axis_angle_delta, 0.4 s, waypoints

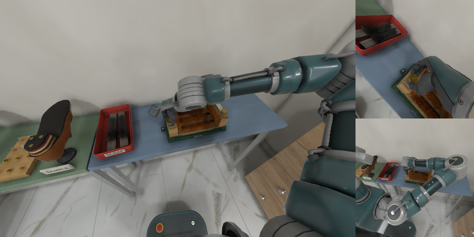R 462 -14 918, -1 1 -100, 90 43 -1, 21, tips 13 29 124, 24 64 125, 6 66 125, -10 42 56, -22 41 51. Base. Camera 131 -12 1299, 66 -7 -75, -11 -99 0

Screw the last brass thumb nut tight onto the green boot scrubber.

position: 0.1 0.1 0.0; rotation: -0.02 0.00 -1.00 47.1; gripper: 0.5; thumb: 0.6 2.1 -0.7; index: -0.2 -0.9 -0.3; middle: 0.0 -1.1 -0.5; ring: 0.0 0.0 0.0; little: 0.0 0.1 0.0
base: 0.0 0.0 0.0
